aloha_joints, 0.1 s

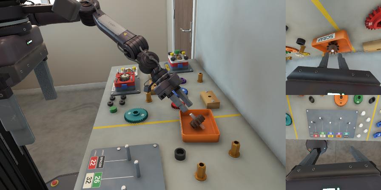R joints 14 136 -9 117 -74 44 113, 340 -437 313, 0 0 -100, 0 -100 0, 110. L joints 90 -2 -122 58 -18 -2 -65, 684 -151 82, 52 -52 -68, 70 71 0, 30. Torso joints 766. Base. Camera 483 -712 470, 8 87 -49, 99 -14 -9
[1.578, -0.029, -2.127, 1.008, -0.316, -0.036, -1.139, 0.27, 0.251, 2.382, -0.158, 2.042, -1.299, 0.760, 1.978, 1.00, 0.766, 0.000, 0.000, 0.000]

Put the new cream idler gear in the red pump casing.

[1.688, 0.037, -2.081, 1.127, -0.454, -0.039, -1.070, 0.31, 0.250, 2.382, -0.159, 2.041, -1.298, 0.760, 1.976, 1.00, 0.766, 0.000, 0.000, 0.000]
